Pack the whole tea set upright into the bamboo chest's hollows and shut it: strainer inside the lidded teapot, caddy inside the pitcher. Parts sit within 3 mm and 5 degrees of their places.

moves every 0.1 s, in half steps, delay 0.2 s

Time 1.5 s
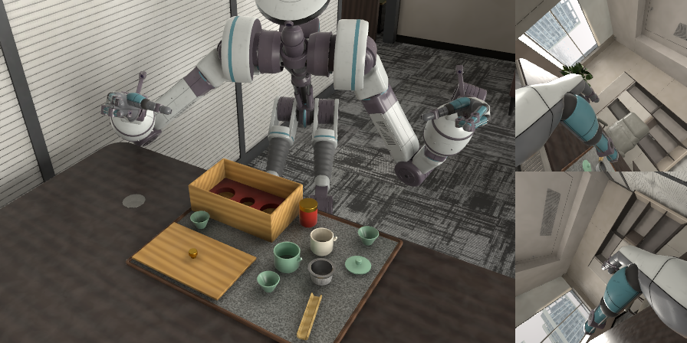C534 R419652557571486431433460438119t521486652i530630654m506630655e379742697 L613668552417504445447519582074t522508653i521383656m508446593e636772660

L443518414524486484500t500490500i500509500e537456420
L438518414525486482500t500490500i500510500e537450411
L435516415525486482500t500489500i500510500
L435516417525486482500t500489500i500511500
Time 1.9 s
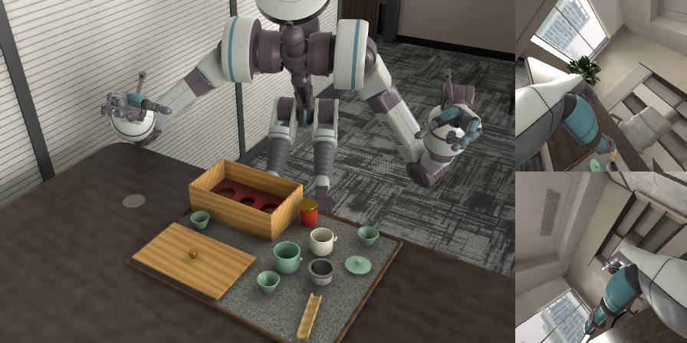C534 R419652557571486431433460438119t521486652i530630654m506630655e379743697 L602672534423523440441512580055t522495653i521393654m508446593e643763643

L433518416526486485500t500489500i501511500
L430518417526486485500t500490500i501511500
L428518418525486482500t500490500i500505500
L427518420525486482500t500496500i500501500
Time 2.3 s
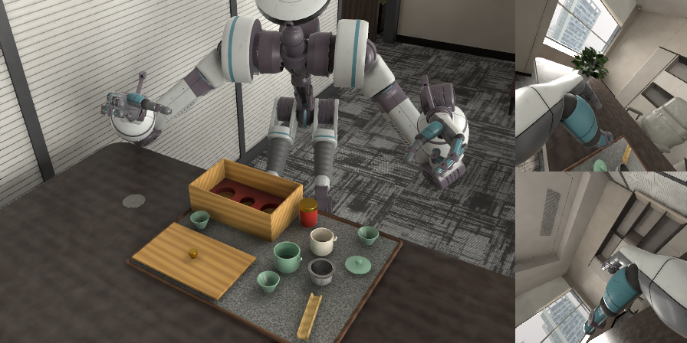C534 R419652557571486431433460438119t521486652i530630654m506630655e379743697 L588677516433542439434505575035t522482653i522407655m508446593e646750621

L424520421525486482500t500493499i501510499m500500499
L421520424525488482500t500501500i500501500m500500501
L421522424524488484500t500498500i500501500m500500501
L420522426524488484500t500495500i500503500m500499500
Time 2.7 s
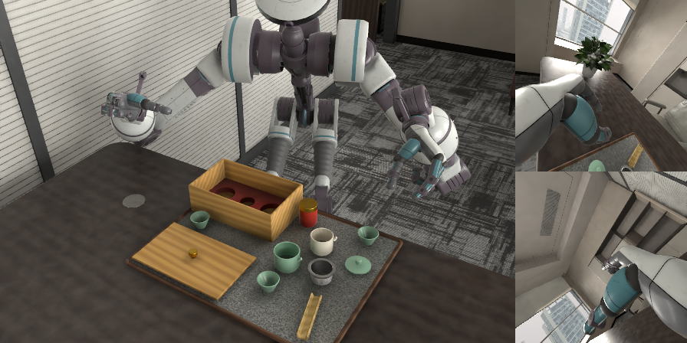C534 R419652557571486431433460438119t521486652i530630654m506630655e379743696 L575682501444559442428501569025t522475653i522412654m508446592e639740603

L417524429524488484500t501482497i502517496m500500497
L415526433524488484500t500499500i500498500m501500500
L414528435525486482500m500500501e403446430
L414530436525486482500e400444437
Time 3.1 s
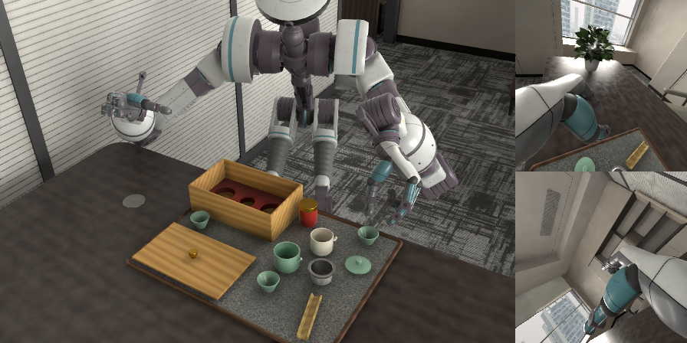C534 R419652557571486431433460438119t521486652i530630654m506630655e379743697 L557689484459577450421497561009t522464652i524424653m508446591e615728580

L411532437524488484500i499497501e397446447
L409538443524488484500e393448454
L409542447522488483500e390448461
L412548455521488485500e391450470
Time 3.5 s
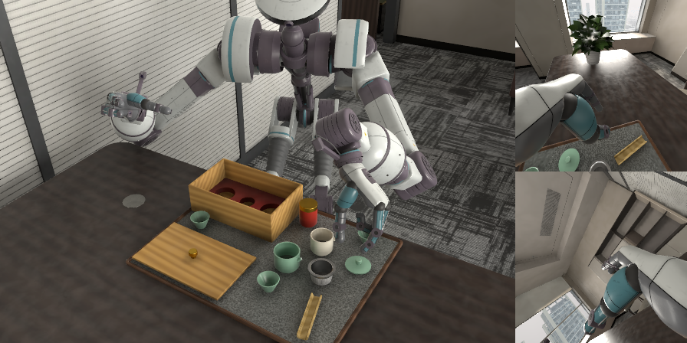C534 R419652557571486431433460438119t521486652i530630654m506630655e379742697 L539696470474589463415497553022t521471653i522412655m508445593e593716568

L418552464521488485500
L434550477518490488500
L453542489513492490500
L476528496507496494500
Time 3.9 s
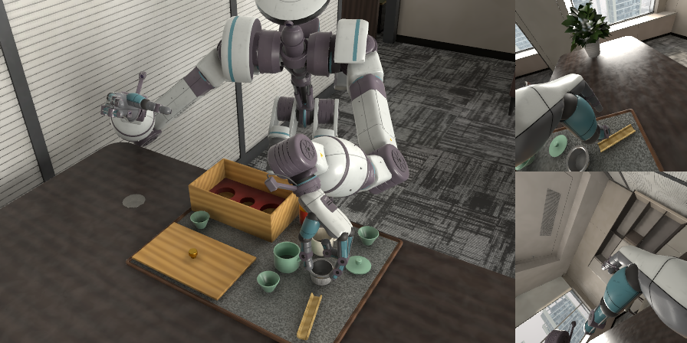C534 R418652557571486431433460438119t521486652i530630654m506630655e379742697 L522707462488597477410499544022t521471653i522413655m508445593e570706563

L490512498
L498502499
hold
hold
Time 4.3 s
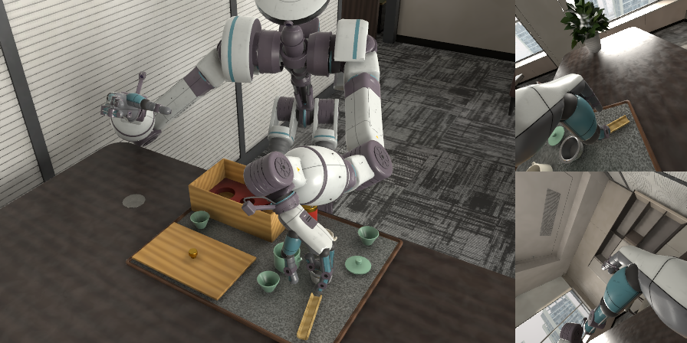C534 R418652557571486431433460438119t521486652i530630654m506630655e379742697 L518712461492598481409500542022t521471653i522413655m508445593e566704563

hold
L504520500500498500500
L510542497500496500500
L510566497500496500500
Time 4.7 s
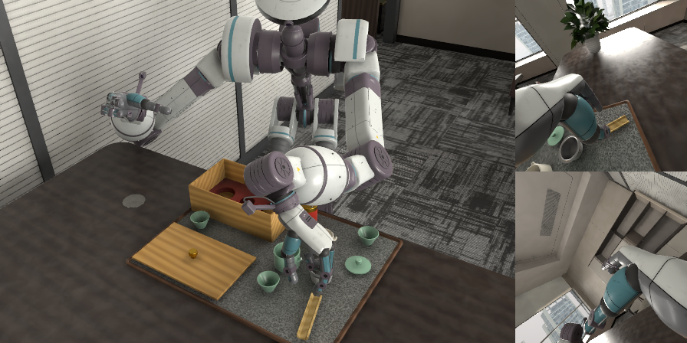C534 R418652557571486431433460438119t521486652i530630654m506630655e379742697 L517712461491598481409500542022t521471653i522413655m508445593e566705563

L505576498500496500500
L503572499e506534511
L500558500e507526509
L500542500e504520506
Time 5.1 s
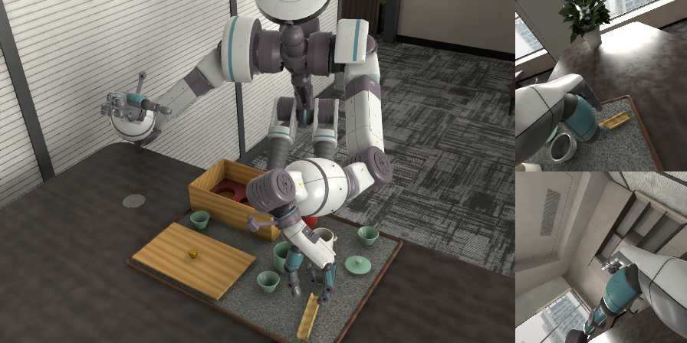C534 R419652557571486431433460438119t521486652i530630654m506630655e379742697 L519724461492598481408500539022t521471653i522413655m508445593e566711565

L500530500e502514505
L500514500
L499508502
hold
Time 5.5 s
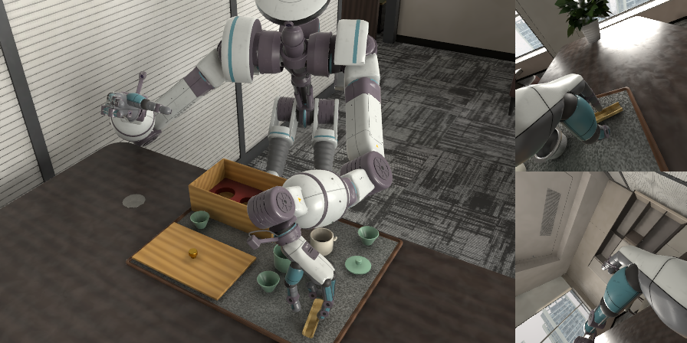C534 R418652557571486431433460438119t521486652i530630654m506630655e379742697 L519734461492598481408501539023t521471653i522411655m508445593e567716567

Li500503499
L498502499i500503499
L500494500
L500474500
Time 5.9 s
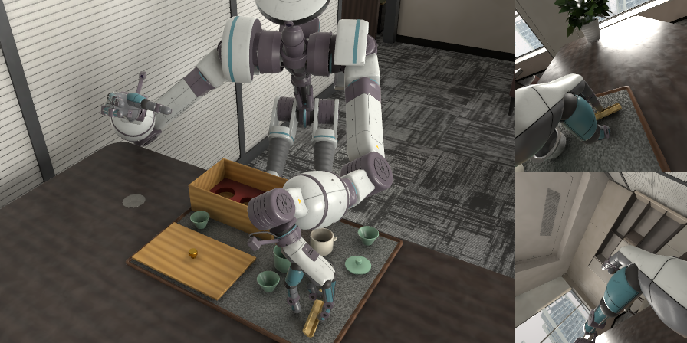C534 R418652557571486431433460438119t521486652i530630654m506630655e379742697 L519735461492598481408501539023t521471653i522412655m508445593e568716567

L500448500
L500420500i500499500
L500408500
L498420499e501446481
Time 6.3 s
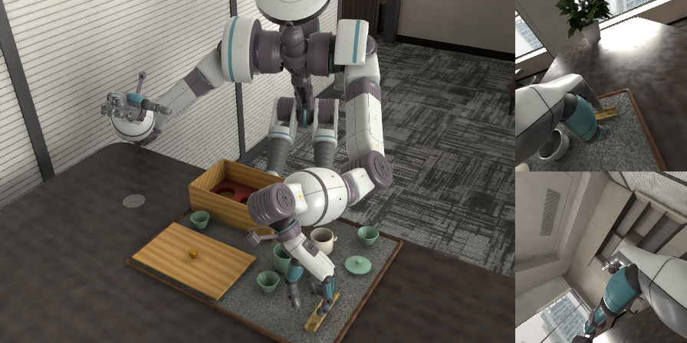C534 R418652557571486431433460438119t521486652i530630654m506630655e379742697 L519727461492598481408500539022t521472653i522413654m508445593e567712565

L498444499e531428476
L503472499e536442480
L504490500
hold
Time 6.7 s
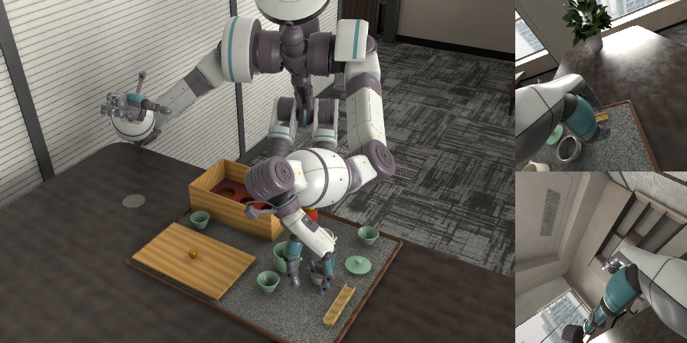C534 R418652557571486431433460438119t521486652i530630654m506630655e379742697 L519712461493598480408501539022t521472653i522413654m508445593e571699561

hold
hold
hold
L504488500502500501500e508484497
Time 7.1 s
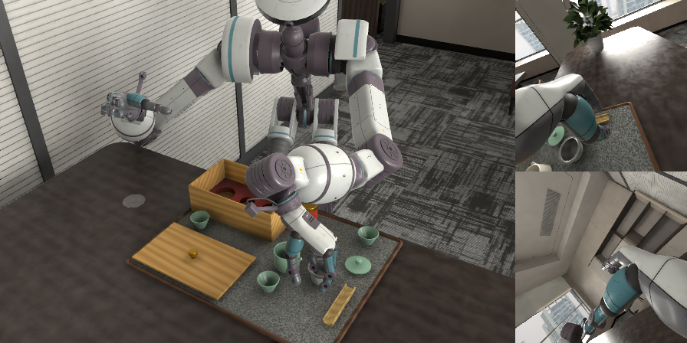C534 R418652557571486431433460438119t521486652i530630654m506630655e379742697 L519712461492598481408500539022t521472653i522413654m508445593e571699561

L513478501505502498500e523464492
L534488506511508494500e544466494
L555514508516514492500e557484498
L560528505518516492500e556498501
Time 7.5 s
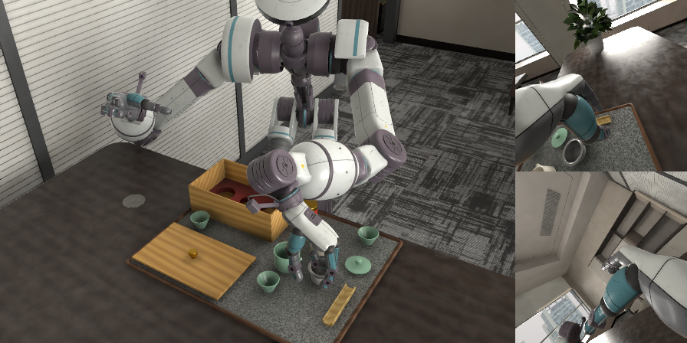C534 R418652557571486431433460438119t521486652i530630654m506630655e379742697 L523710462494599485409501541022t521472653i522413654m508445593e576693559

L554532505518516492500e544504503
L537528504516512493500
L522520505510508496500
L510510502
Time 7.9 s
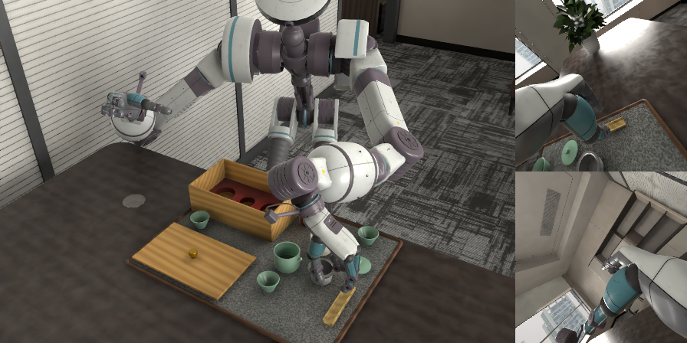C534 R419652557571486431433460438119t521486652i530630654m506630655e379742697 L534716463499600498414500551022t521472653i522413654m508445593e585694560

hold
L500500500
hold
L500504500
L499524497
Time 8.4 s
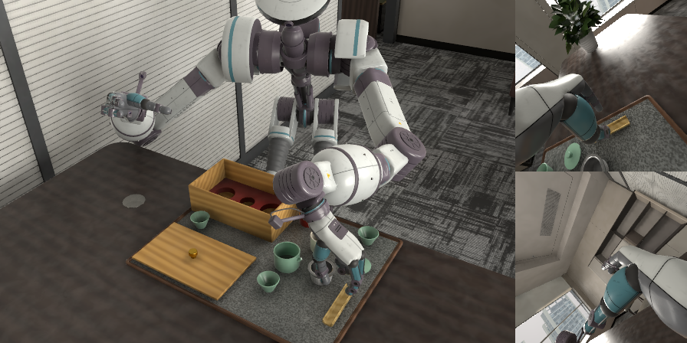C534 R418652557571486431433460438119t521486652i530630654m506630655e379742697 L535717464500600500415500552022t521472653i522413654m508445593e586694560

L498548495
L497566497
L499570497
L500556500
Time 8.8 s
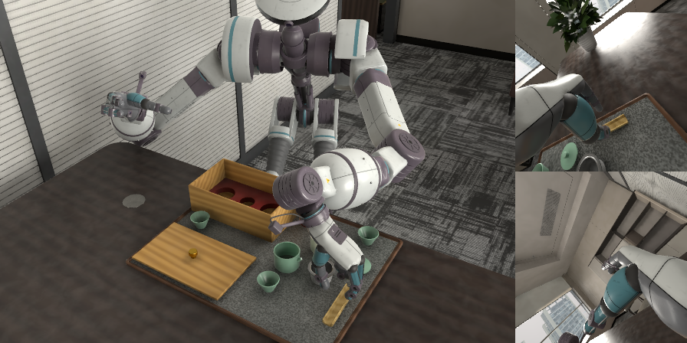C534 R418652557571486431433460438119t521486652i530630654m506630655e379742697 L535722463500600500415500552022t521472653i522413654m508445593e586697560

L500538500e505514504
L500516500
L502504501
hold
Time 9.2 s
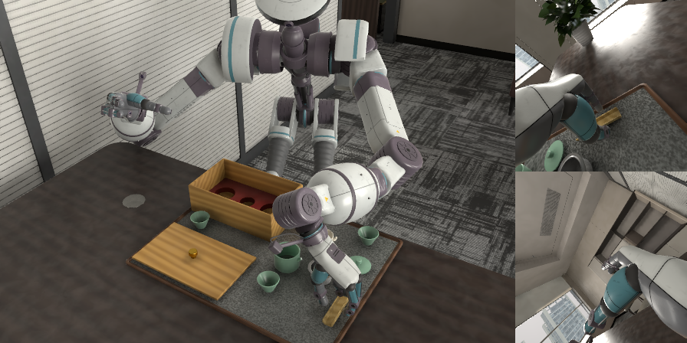C534 R418652557571486431433460438119t521486652i530630654m506630655e379742697 L535735463500600500415500552022t521472653i522413654m508445593e586703562

hold
L500480500
L500458500
L500436500
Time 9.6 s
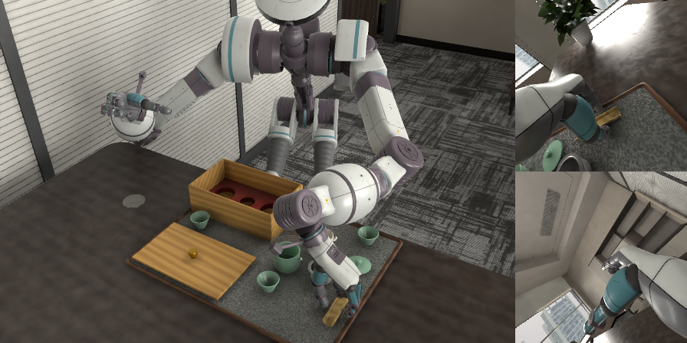C534 R418652557571486431433460438119t521486652i530630654m506630655e379742697 L535735463500600500415500552022t521472653i522413654m508445593e586702562

L500430500
L500440500
L498458499
L500480500
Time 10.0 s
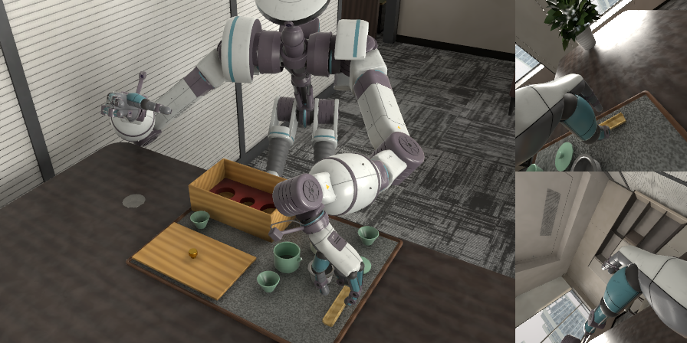C534 R418652557571486431433460438119t521486652i530630654m506630655e379742697 L535721463500600500415500552022t521472653i522413654m508445593e585696560

hold
hold
L500500500
L498498499
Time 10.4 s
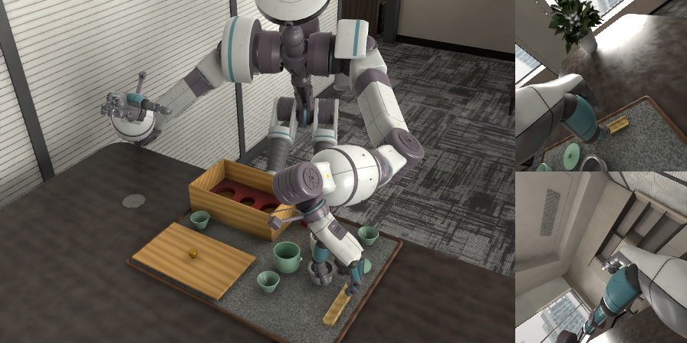C534 R418652557571486431433460438119t521486652i530630654m506630655e379742697 L535717463500600500415500552022t521472653i522413654m508445593e585695560

L500486494497502501500
L502476484491502505500e510484497
L504484465485502511500
L503504451479504515500
L503518456479504513500
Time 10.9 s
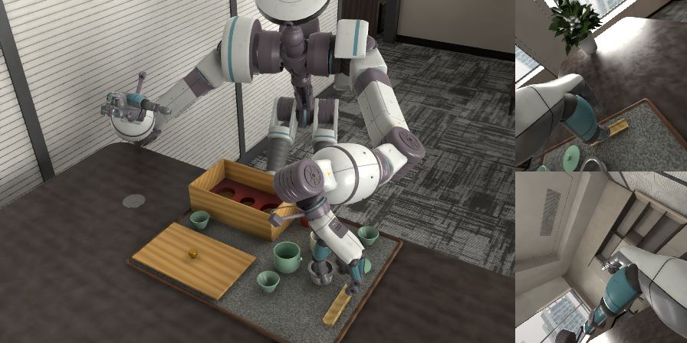C534 R418652557571486431433460438119t521486652i530630654m506630655e379742697 L535714460497600496415500553022t521472653i522413654m508445593e586692560

L503518471484502508500
L502508486491502505500
hold
L500500500497500501500
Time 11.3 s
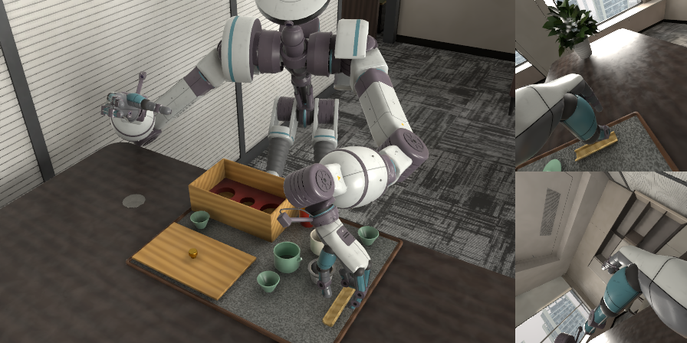C534 R418652556571486431433460438119t521486652i530630654m506630655e379742697 L535717452489598484417500555022t521472653i523413654m508445593e589696561

hold
hold
L500486511503500497500t500499500
L503474525509500495500t500496500i500503500
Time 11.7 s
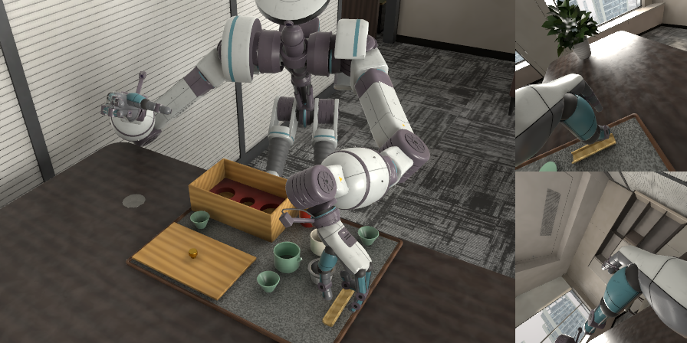C534 R418652557571486431433460438119t521486652i530630654m506630655e379742697 L535717451489598483417500555022t521472653i523413654m508445593e589696561

L507482551516498492500t501492499i501507499m500500499
L512504570523496486500t500500501i500499500m500500501e513498501
L509516562521498485500t499500500i500501500m500500501e515490500
L505518541517498490500t500491498i501509498m500500499e521464496
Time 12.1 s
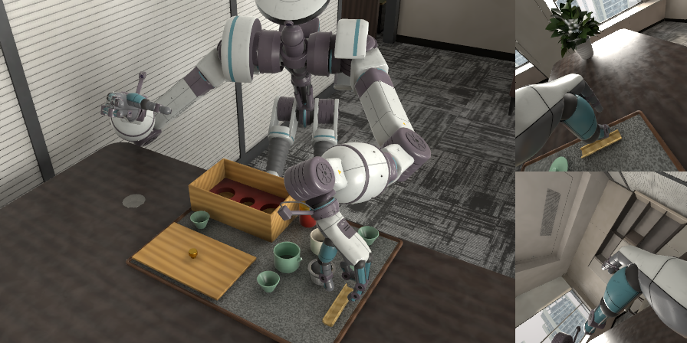C534 R418652557571486431433460438119t521486652i530630654m506630655e379742697 L537713460493599490416500554015t522466653i523417654m508445592e591695561

L502512520t500499500i500499501m500500499e517466496
L503504508t500499500i499498500
L502500501t500505501i499496501m500500501
hold
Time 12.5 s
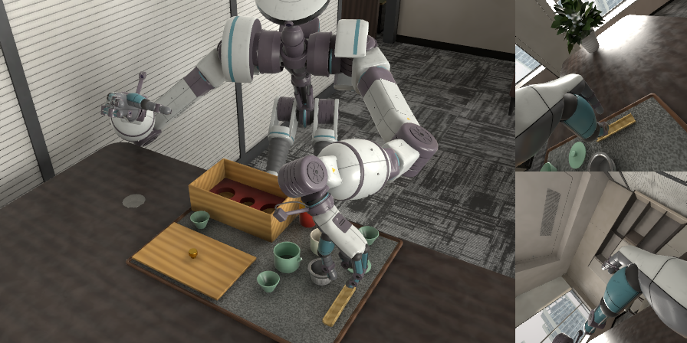C534 R418652557571486431433460438119t521486652i530630654m506630655e379742697 L538717468500600499415500553012t522464652i523418654m508445592e594691560

L500502500
L500520500
L500540500
L500558500
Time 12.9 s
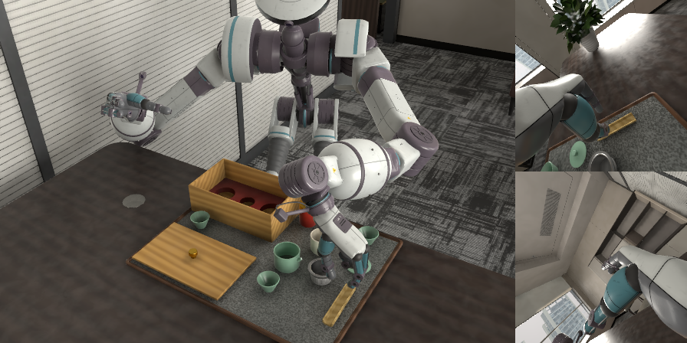C534 R418652557571486431433460438119t521486652i530630654m506630655e379742697 L538717468500600500415500553016t522467653i523416654m509446593e594691560

L497566501500498500500
L497556501e502522505
L500540500
L502526501
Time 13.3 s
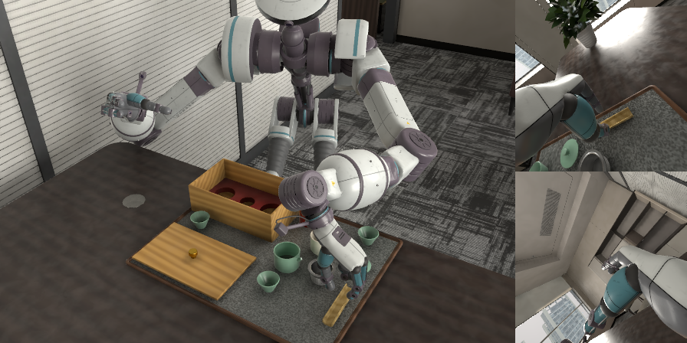C534 R419652557571486431433460438119t521486652i530630654m506630655e379742697 L538730468500600500415500553016t522467653i523416654m509446593e595698562

L500520500
L500512500
hold
hold
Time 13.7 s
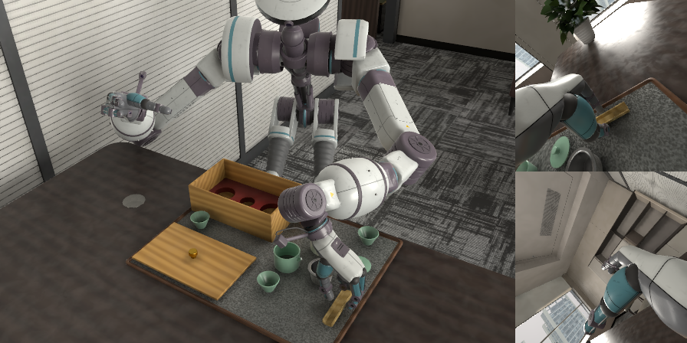C534 R418652557571486431433460438119t521486652i530630654m506630655e379742697 L538735468500600500415500553016t522467653i523416654m509446593e595700562

hold
Lt500497500i500502500
Lt500495500i501504500
hold
Lt500496500i501504500
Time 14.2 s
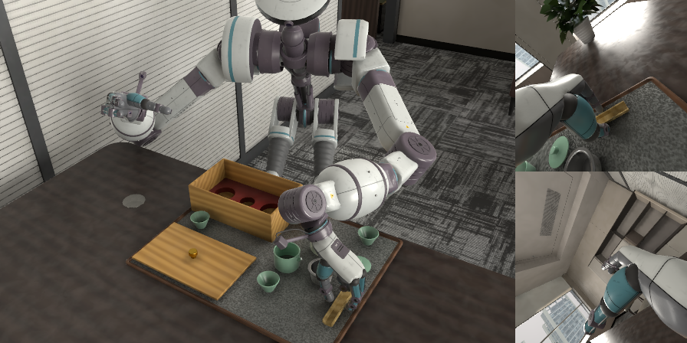C534 R418652557571486431433460438119t521486652i530630654m506630655e379742697 L538735468500600500415500553015t522466653i523417655m509446593e595700562

Lt500499500i500504500
Lt500498499i500502499m500500499
Lt500495498i500505498m500500496
Lt500494498
L500488500500502500500t500494499m500500496
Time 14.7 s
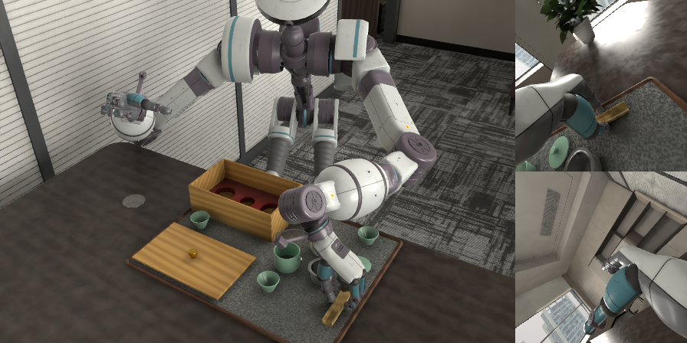C534 R418652557571486431433460438119t521486652i530630654m506630655e379742697 L538735468500600500415500553010t522463653i523420654m509445592e595700562

L499468502498506499500m500500496
L493448512494514498500t500497500i500502500m500500496
L480434528490524498500t500499500i500501500m500500496
L468432545488532497500t499504502i499495502m500500507e542482504
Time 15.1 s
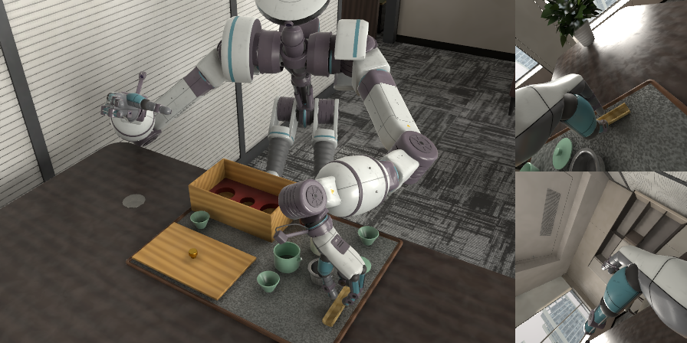C534 R418652557571486431433460438119t521486652i530630654m506630655e379742697 L538731468500600499417501555002t522458652i524424653m509445587e596699562

L459440557488534497500t500500501i500498501e543484507
L454450565488534497500t500498501i500501501m500500507
L468472545494524500500t500495500i500504500
L489494517t500495500i500504500
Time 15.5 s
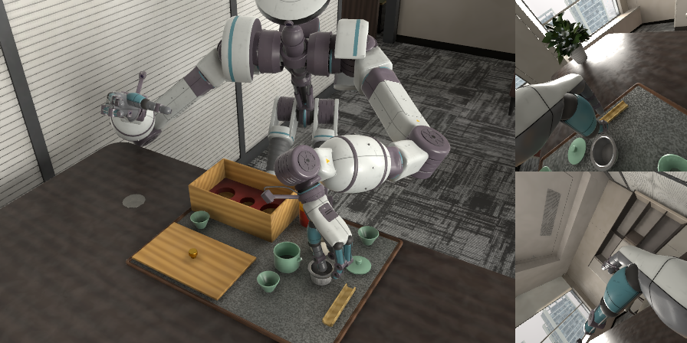C534 R418652557571486431433459438119t521486652i530630654m506630655e379742697 L529716480501599488434510575004t521458653i524422655m509446593e606695563

L497504501t500495500i501504500
Lt500496500i501504500
Lt500496500i501504500
Lt500498500i500502500
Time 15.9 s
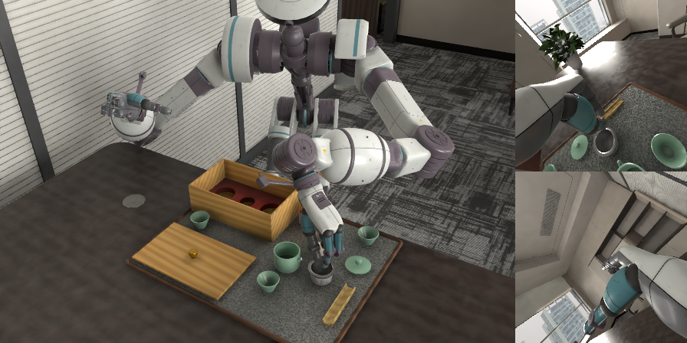C534 R418652556571486431433460438119t521486652i530630654m506630655e379742697 L527715482500599488438510577000t522453653i524428655m509446593e607695564

L506500492502496501500t500507500i499496500
L515502478504490502500t500512500i499492500
L524504469504484500500t500514500i499489500
L528508464506482500500t500512500i499490500
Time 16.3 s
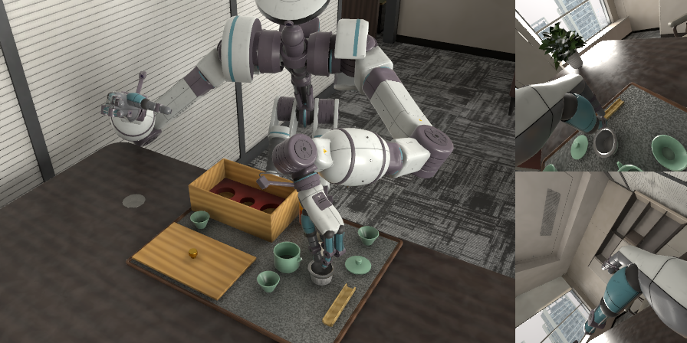C534 R418652557571486431433460438119t521486652i530630654m506630655e379742697 L529715480500599489435508575001t522457653i524426655m509446593e606695563

L526512463506482500500
L523518464506482500500i499497500
L521526470506482500500t500501500
L519532475504482500500
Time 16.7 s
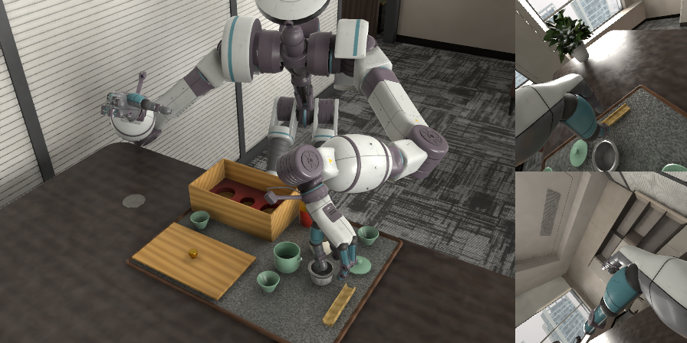C534 R418652557571486431433460438119t521486652i530630654m506630655e379742697 L534718473501600494425504566017t522468653i523416655m509446593e601694562

L514538482504482500500
L510542487504482502500e480504496
L503542493504486502500e485508500
L502536496
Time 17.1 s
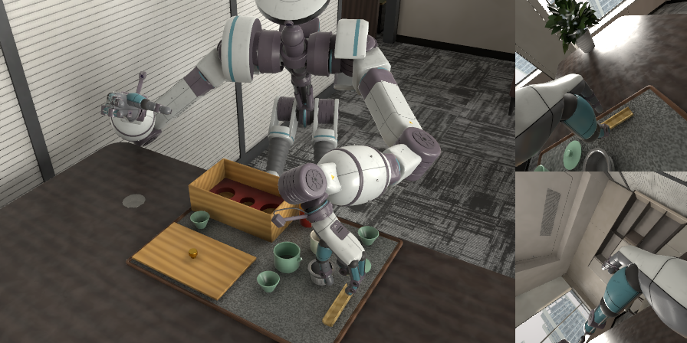C534 R418652557571486431433460438119t521486652i530630654m506630655e379742697 L538726469500600499417501555017t522468653i523416655m509446593e596696562

L500530500500498500500
L502526501
L500522500
L500522500
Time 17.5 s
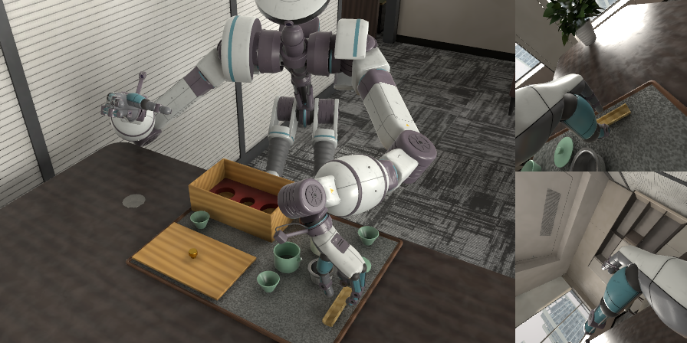C534 R418652557571486431433460438119t521486652i530630654m506630655e379742697 L538732468500600500415500552017t522468653i523416655m509446593e595698562

L500516500
hold
hold
hold
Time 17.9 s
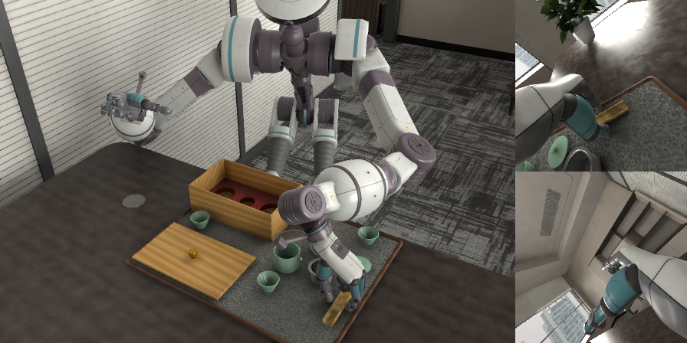C534 R418652557571486431433460438119t521486652i530630654m506630655e379742697 L538736468500600499415500553017t522468653i523416655m509446593e595700563

hold
Lt500497500i500502500
Lt500494500i501505500
hold
Lt500495500i501505500
Lt500499500i500501500
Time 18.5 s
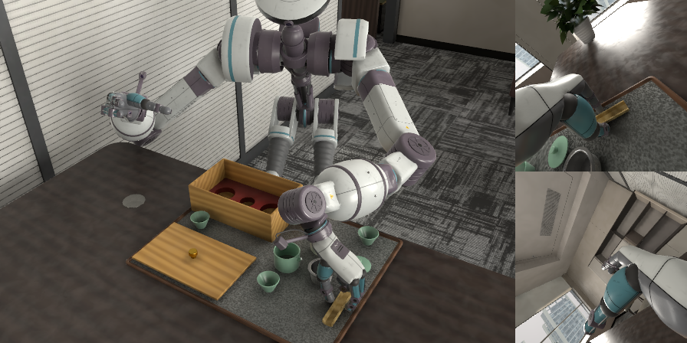C534 R418652557571486431433460438119t521486652i530630654m506630655e379742697 L538736468500600499415500553012t522465653i523419655m509446593e595700563

Lt500496499i500504499m500500498
L500496500t500493498i500507498m500501496
L499478502500504500500i501506498
L495456507496510498500t500492498i501508498m500500496
L485438522493520497500m500500496
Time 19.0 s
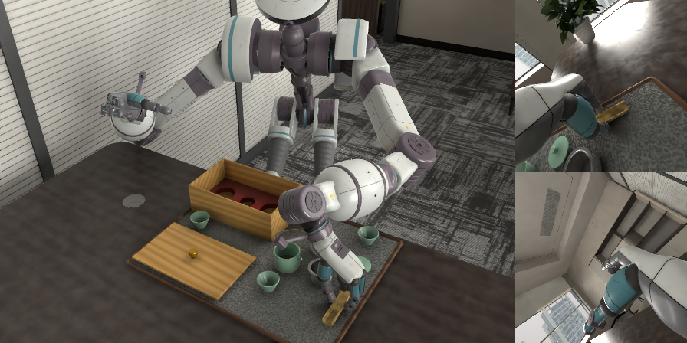C534 R418652556571486431433460438119t521486652i530630654m506630655e379742697 L538734468500600500416500553009t521463653i523421655m509446590e595700563

L473432539490528498500t501493498m500500496e540478502
L463436554488534497500m500500496
L457446562488536497500
L450456568488536497500m500500496
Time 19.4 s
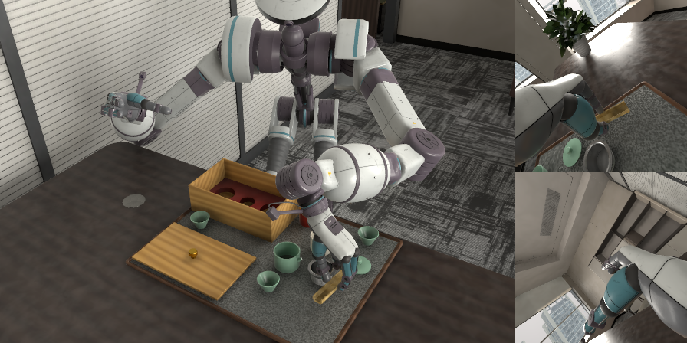C534 R418652557571486431433460438119t521486652i530630654m506630655e379742697 L534722474501600493425506566009t521463653i523421655m509446585e600697563

L449462572488536497500
L447468576488536497500i501507499m500500497e527496507
L447470576490536498500m500499498e524494505
L447472576489534500500e517498505
